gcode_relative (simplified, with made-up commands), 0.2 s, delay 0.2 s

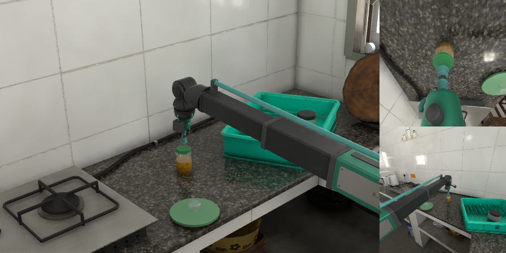R 723 -655 1002, 7 -7 -100, -83 56 -9, 40. Camera 550 1022 1793, 8 -91 -40, -100 -7 -3

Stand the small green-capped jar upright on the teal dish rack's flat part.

G91 G1 X0.3 Y-0.4 Z-10.0 A0.4 B0.4 C0.0 S0.0
